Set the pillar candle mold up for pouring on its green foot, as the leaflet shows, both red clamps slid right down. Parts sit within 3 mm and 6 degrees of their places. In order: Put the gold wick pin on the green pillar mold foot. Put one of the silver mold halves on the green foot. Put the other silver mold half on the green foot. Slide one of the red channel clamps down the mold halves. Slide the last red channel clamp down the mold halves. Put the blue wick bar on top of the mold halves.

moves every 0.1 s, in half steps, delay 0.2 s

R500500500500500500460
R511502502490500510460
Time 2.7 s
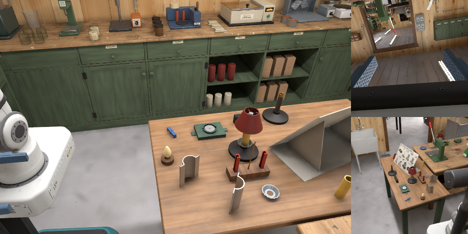C538 R427599327598506520480494598110e374520368

R529506505474500523460
R545508510454498537460
R551512513444496547460
R549512513437492553460
R548514515435486555460
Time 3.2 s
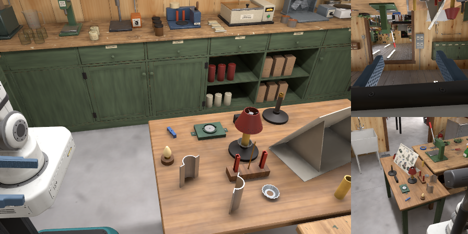C538 R434601328594528518479511597081e376518379

R546514520435480553460
R545516522436474551465
R542516527440468548500
R542514531442460548500
R545514536445452545500
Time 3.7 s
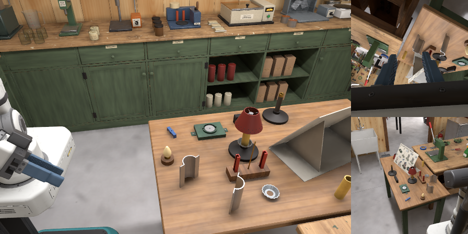C538 R446605333570572502451545575036e368520404

R547514542449446540500
R546518548454440537500
R547520556460434534500
R548522560464430527500
R547524566470426522500
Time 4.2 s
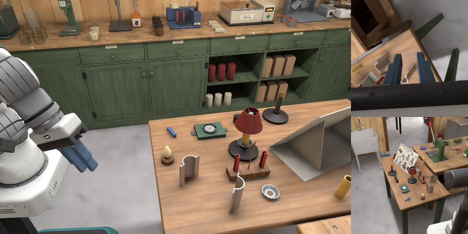C538 R457609343542590489412543521024e360520397

R546524571474422515500
R547526575478418510500
R547526577480418504500
R547526579482418499500
R546526581481418495500
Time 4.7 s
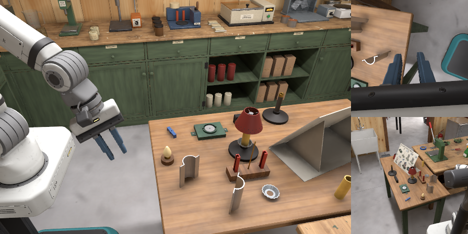C538 R469615361535593490416526452024e368518389

R546528581480418492500
R546526581478418490500
R547526579476420490500
R550524580474420493500
R551524578473420495500
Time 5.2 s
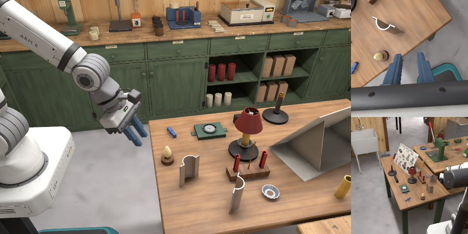C538 R481622381543590500471514405024e377518386

R553522576469422498500
R556522573468422502500
R555516565471430506500
R550512552477444508500
R535506532485466507500
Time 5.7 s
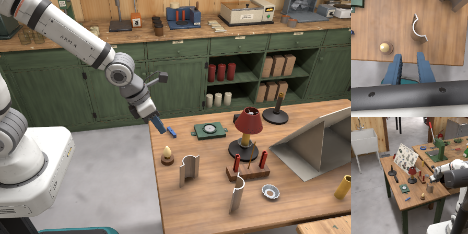C538 R495628401541591506538489408024e393519388

R515502514493484503500
hold
hold
R500498500
hold
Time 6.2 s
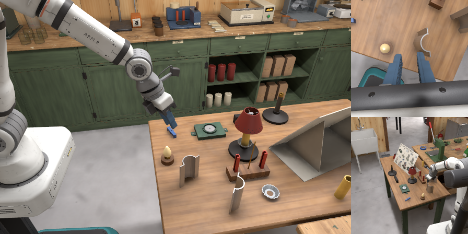C538 R500629406536593505557482420024e403522391

hold
B503500496
B512500485
B523499469
R507504497 B532499452
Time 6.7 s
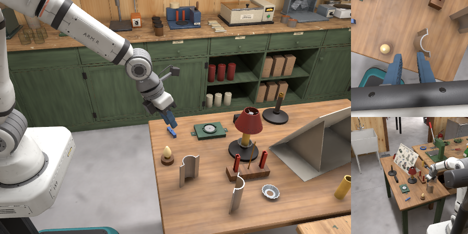C538 R501628406536593506557482420024e404522391

B539499439
R500500498 B543497429
B543496427
B538496430
R498498500500502500500 B529496440
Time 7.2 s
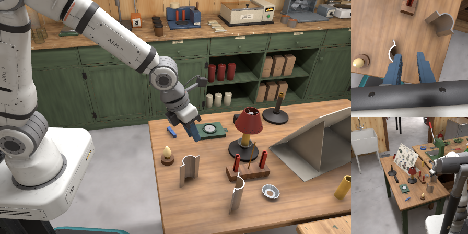C538 R521629388537593501546482413024e420522386

B518494463
hold
R497498505500498500500
R497498505
hold
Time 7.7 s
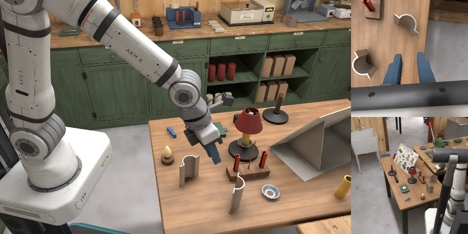C538 R531629369536593496534483407024e433522380

hold
hold
hold
hold
R517506515 B500500500
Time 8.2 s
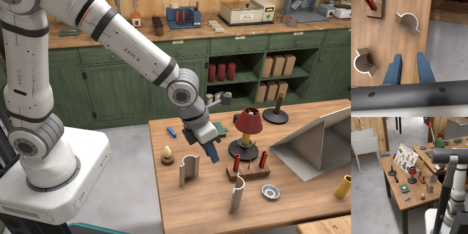C538 R530629370536593496534483408024e432522380

R537512534
R557518554504494499500
R573524564508488499500
R576528567514478497500
R568526569516470497500
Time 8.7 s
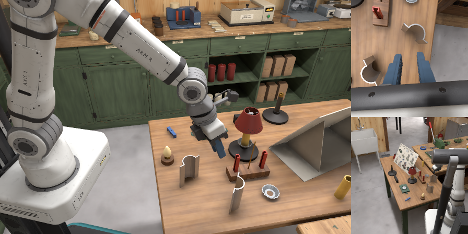C538 R538631378536593498537484408024e438524381

R553520557520474500500
R538516542523486506500
R520508521517494505500
hold
hold
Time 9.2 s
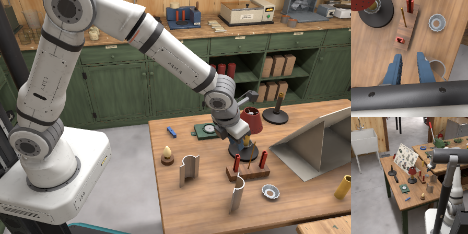C538 R552637392533592519552499415024e454531382

hold
hold
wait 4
R510514508
R524530518
R537548526
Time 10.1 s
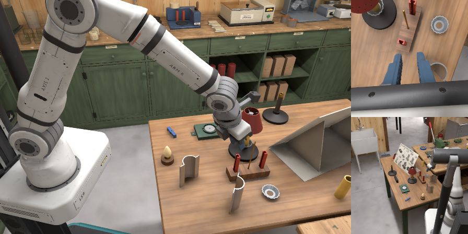C538 R552637392533592521553500415024e455532382

R542554529
R542558531
R542558531
R544562526
R541560525
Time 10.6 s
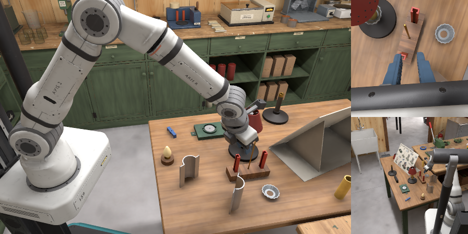C538 R561648398533592521553500415024e466539384

R535552522
R528540517
R516522509
hold
R500500502
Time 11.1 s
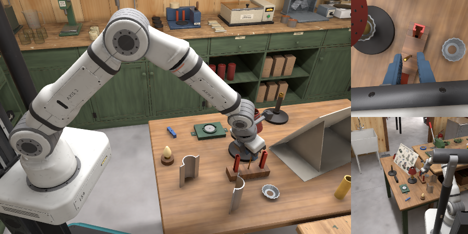C538 R570662404533592521553500415024e478550388

hold
R500500500
hold
R498498498500502500476
hold
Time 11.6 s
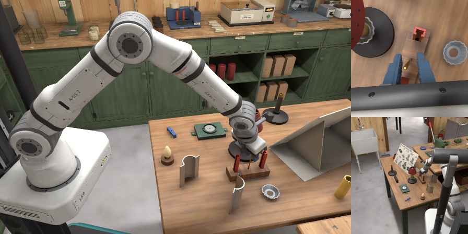C538 R571663405533592521553500415024e479551388

R500500500
hold
hold
hold
hold
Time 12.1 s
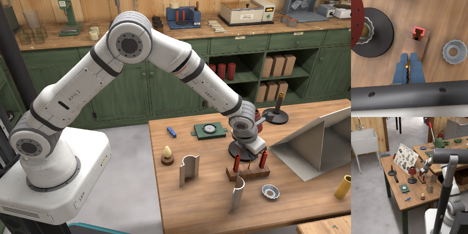C538 R571663404533592521552500415003e479551388

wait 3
R500500502
hold
hold
R502478500
R500456500
R498438502
R491436506
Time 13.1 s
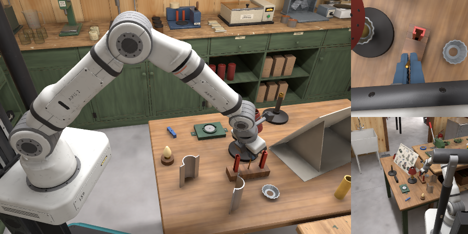C538 R571662405533592520552500415003e479551388

R469440520498500498500
R444446537497500496500
R422456561497500496500
R417470579499502496500
R424490594
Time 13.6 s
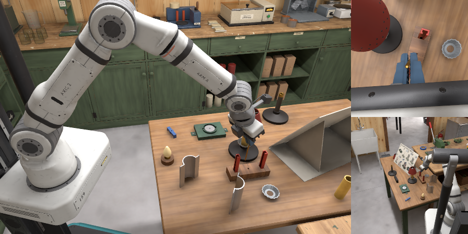C538 R566647408535592520552499414003e468541389

R434502604502502498500
R446512612
R455520618504500499500
R466524620506498499500
R473528619506500499500
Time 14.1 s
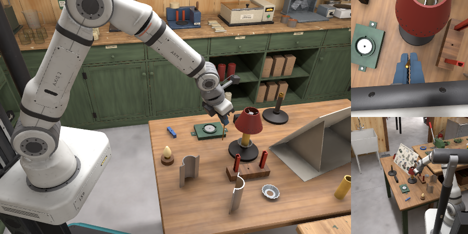C538 R548645432538591519550497414003e456534399

R482528609504500499500
R487528596
R492530565
R496532533
R498522511
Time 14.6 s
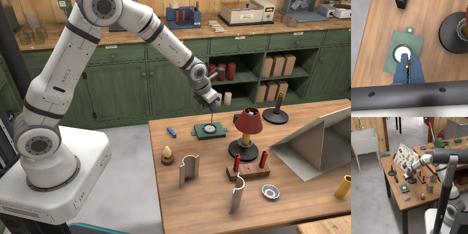C538 R541651460538590521550499413003e457538413

hold
hold
hold
hold
R502500500
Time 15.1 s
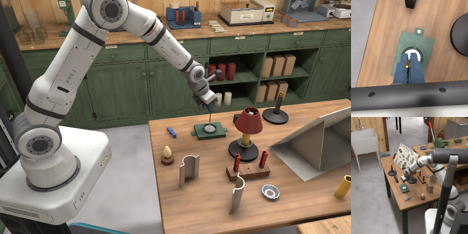C538 R541656464538590522550499414003e459541416

R502504498
R504508497502500500500
R503510495
R502510498
R500512500
R500514500
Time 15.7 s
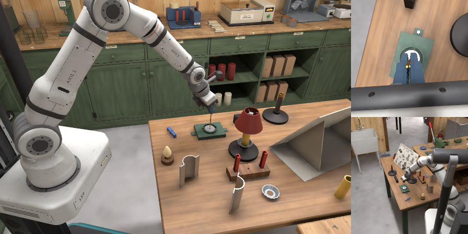C538 R541657464538590522550500414003e460541416

R500514500
R500498500
hold
hold
hold
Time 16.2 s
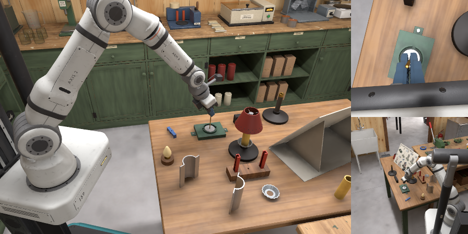C538 R541660464538590522550500414003e461543417

hold
hold
R500486500
R500476500
hold
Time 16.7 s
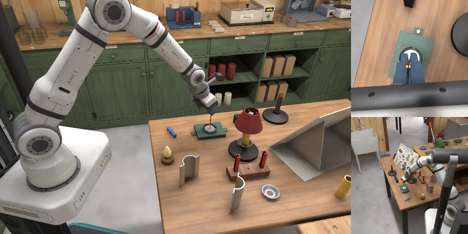C538 R541659464538590522550500414003e461542416

hold
R502502500
hold
hold
hold
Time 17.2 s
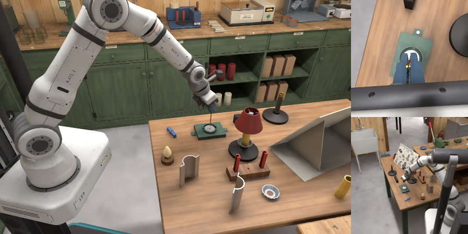C538 R541656464538590522550500414003e460541416

R498502500
R498506500
R498510500
R498512500
R500512500
R500512500
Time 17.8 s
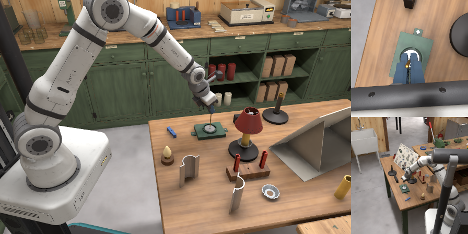C538 R541657464538590522550500414003e460541416

R500512500
R498512500
R500514500
R500512500
R500512500
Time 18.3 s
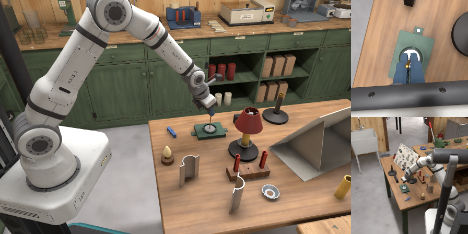C538 R541660464538590522550500414003e461543417

R500512500
R500512500
R500510500
R500506500
hold
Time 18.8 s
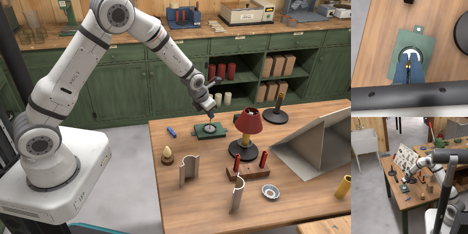C538 R541664464538590522550500414003e463544418

hold
R500502500500500500519
hold
hold
hold
hold
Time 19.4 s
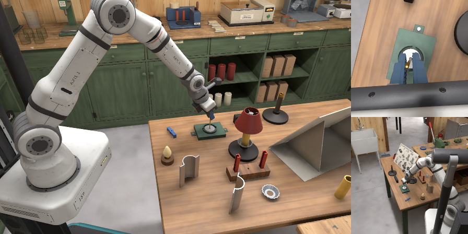C538 R541664464538590522550500414014e463545418

hold
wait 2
R490476492500500500540
R479450484500500500540
R466422470500500500540
R459416457500500500540
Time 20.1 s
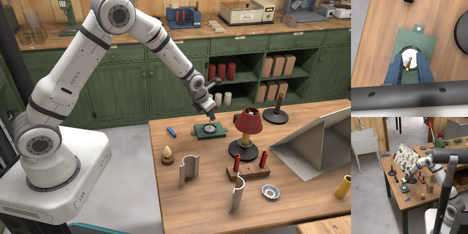C538 R541663463538590522550500414022e462544417

R465422435498500500540
R474438413496502501540
R489466396496502503540
R503492385494506503540
R519512383494512503534
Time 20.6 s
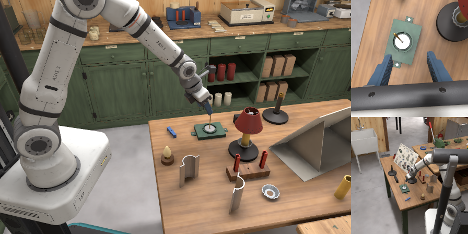C538 R533645450539590522550499413061e448530406

R529520383494520503500
R533528384499530504500
R537528383501538504500
R537526385503542504500
R537522385505546505500
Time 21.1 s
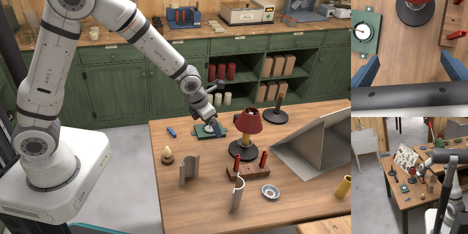C538 R537647421538591514538498408104e449529395

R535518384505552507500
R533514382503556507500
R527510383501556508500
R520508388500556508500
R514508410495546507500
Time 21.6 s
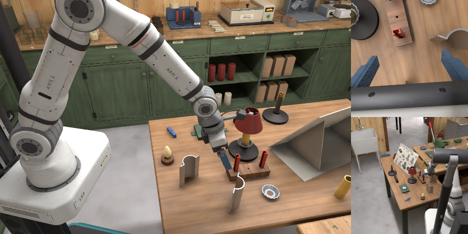C538 R546652392536593502498503400104e457533387

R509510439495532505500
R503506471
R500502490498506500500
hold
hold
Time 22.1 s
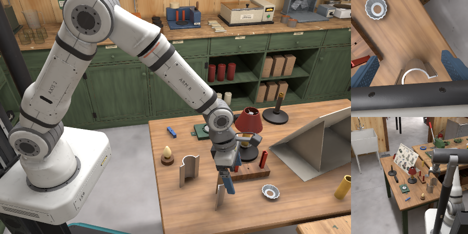C538 R549654372530595489464501407104e462536381

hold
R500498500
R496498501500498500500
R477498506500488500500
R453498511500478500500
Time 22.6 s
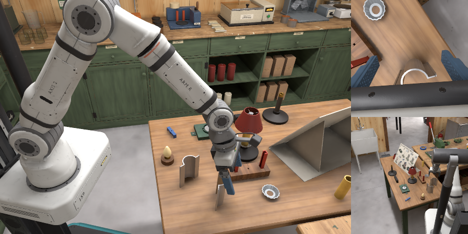C538 R549654372530595488464500407104e462536381

R441496513500472500500
R443502513500474500500
R469522508500482500500
R494544501500490500500
R514556497
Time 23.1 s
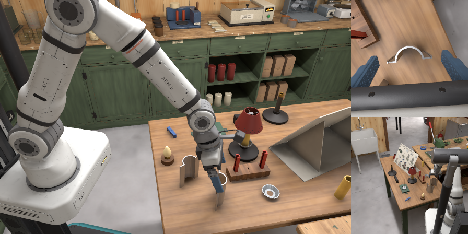C538 R538654375532595494482500402104e456532381

R518552497
R510532498
R502512500
hold
hold
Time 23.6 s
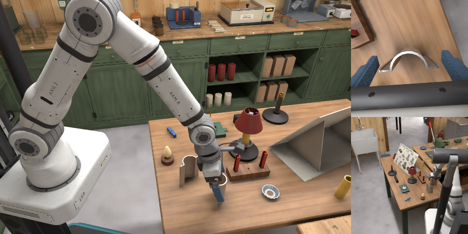C538 R540665375532595495485500401104e463537380

hold
R500498500500500500473
hold
hold
R500500500
hold
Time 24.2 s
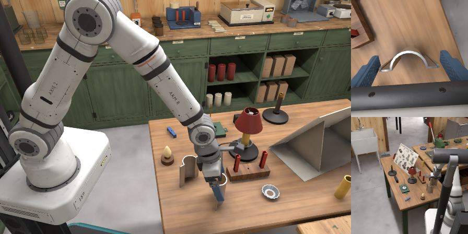C538 R540665375532595495485500401095e463537380

hold
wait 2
R499478506
R501454516500498500500
R500430545500488498500
R499424573498474498500
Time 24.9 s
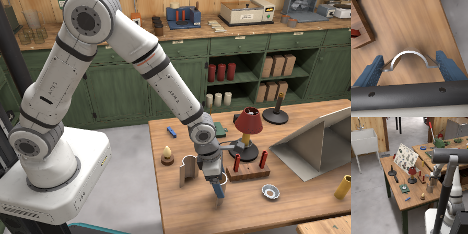C538 R540663375532595495485500401086e462536381

R498422596496458499500
R498424606494446499500
R496426611491436498500
R497428613489432496500
R497430613488428492500
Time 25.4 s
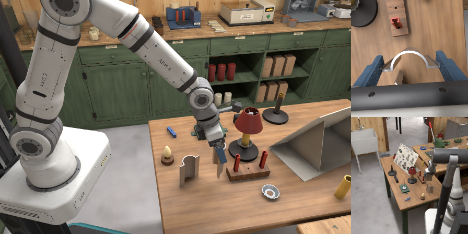C538 R540644396533594502516496401086e450529387

R497432615486426490500
R495438617484424491500
R496440619484424493500
R496448621485422497500
R497456625487420498500
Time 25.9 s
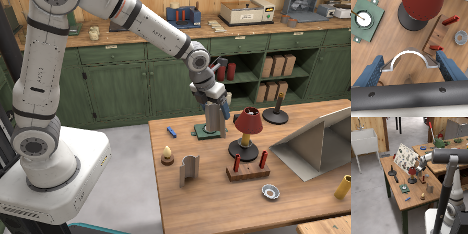C538 R538627425535593512571482432086e442525394

R498472629491418504500
R500488628496420511500
R502518620503430518500
R505548605508442523500
R508582574509462525500
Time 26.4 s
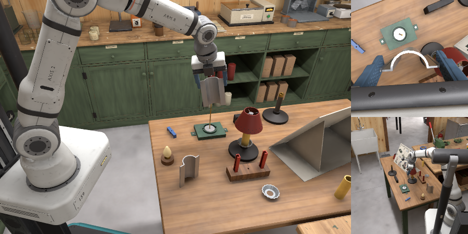C538 R537619456519595524598482494086e446529403

R508606543508480521500
R508620513507494515500
R509618492504498509500
R507602480
R506580479
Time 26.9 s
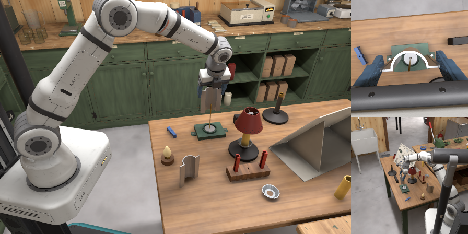C538 R539642470496595532598498518086e465544414

R501546486
hold
hold
hold
hold
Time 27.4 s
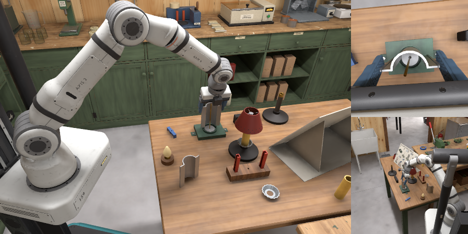C538 R540656467495595532598499518086e472551415

R500500500
R500502498500500502500
R497504496502500502500
R499508496
R499510496
R498512498
R498512500
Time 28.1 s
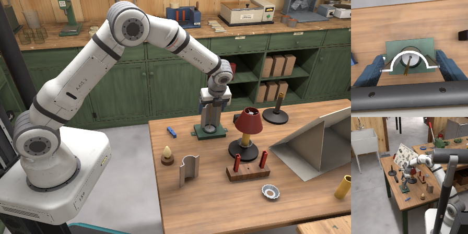C538 R540658466494594533598500518086e472551414

R500510500
R500508498
R500504498
hold
hold
